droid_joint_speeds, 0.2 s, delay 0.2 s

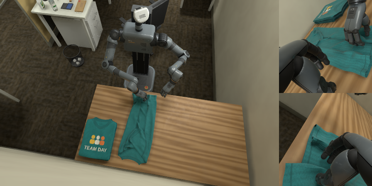R joints 47 20 -54 93 60 -65 -14, 523 114 40, -1 -2 -100, 17 98 -2, 33, tips 17 22 123, 26 72 125, 6 72 124, -15 72 121. L joints -4 54 12 129 69 -75 -5, 494 316 165, 7 -6 -100, -84 54 -9, 41, tips 17 -18 124, 26 -75 125, 6 -76 125, -15 -76 121. Torso joints 581. Base. Camera 1164 199 1557, -41 -7 -91, -17 99 0

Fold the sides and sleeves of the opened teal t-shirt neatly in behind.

[-0.16, 0.13, 0.04, 0.28, -0.37, -0.04, 0.55, 0.65, 0.000, 0.000, 0.000, 0.000, 0.000, 0.000, 0.000, 0.000, 0.000, 0.000, 0.000, 0.000, 0.00, 0.00, 0.00, 0.00, 0.00, 0.00, 0.00, 0.57, 0.000, 0.000, 0.000, 0.000, 0.000, 0.000, 0.000, 0.000, 0.000, 0.000, 0.000, 0.000, 0.000, 0.000, 0.000, 0.00]
